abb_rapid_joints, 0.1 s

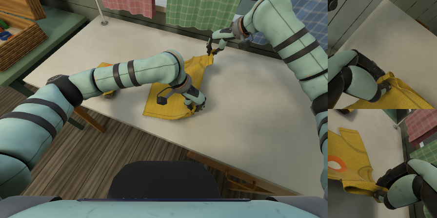R joints 57 52 -30 92 100 -87 17, 576 -196 984, 1 1 -100, 68 73 1, 0, tips 13 39 102, 19 49 105, 4 47 104. L joints 70 23 -61 102 100 -77 3, 362 -105 916, 0 -2 -100, 21 98 -2, 0, tips 12 -38 101, 15 -50 105, 3 -47 104. Torso joints 243. Base. Head 0 54. Camera 130 -1 1350, 47 0 -88, 0 -100 0
T_ROB_R: MoveAbsJ [57.3,51.7,-29.8,92.0,99.6,-86.8,17.2], vmax, fine, tool0;
T_ROB_R: g_MoveTo 0.0;
T_ROB_R: Set_thumb [13.3,39.3,101.6];
T_ROB_R: Set_index [18.9,49.2,105.4];
T_ROB_R: Set_middle [3.9,46.9,104.2];
T_ROB_L: MoveAbsJ [69.7,23.4,-61.1,102.1,100.1,-76.6,3.0], vmax, fine, tool0;
T_ROB_L: g_MoveTo 0.0;
T_ROB_L: Set_thumb [12.4,-37.9,101.2];
T_ROB_L: Set_index [15.0,-50.2,104.5];
T_ROB_L: Set_middle [3.5,-47.1,103.8];
Set_torso [243.3];
Set_base [0.0,0.0,0.0];
Set_head [0.0,54.4];

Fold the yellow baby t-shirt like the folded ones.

T_ROB_R: MoveAbsJ [59.1,54.2,-28.0,92.6,105.3,-88.7,15.8], vmax, fine, tool0;
T_ROB_R: g_MoveTo 0.4;
T_ROB_R: Set_thumb [17.2,62.1,88.3];
T_ROB_R: Set_index [16.1,28.0,95.2];
T_ROB_R: Set_middle [4.3,37.6,99.2];
T_ROB_L: MoveAbsJ [72.2,23.2,-59.4,103.6,102.0,-76.3,5.5], vmax, fine, tool0;
T_ROB_L: Set_thumb [16.5,-60.1,88.6];
T_ROB_L: Set_index [16.8,-30.5,95.7];
T_ROB_L: Set_middle [4.1,-40.1,99.8];
Set_base [-0.2,0.0,0.0];
Set_head [0.1,54.3];
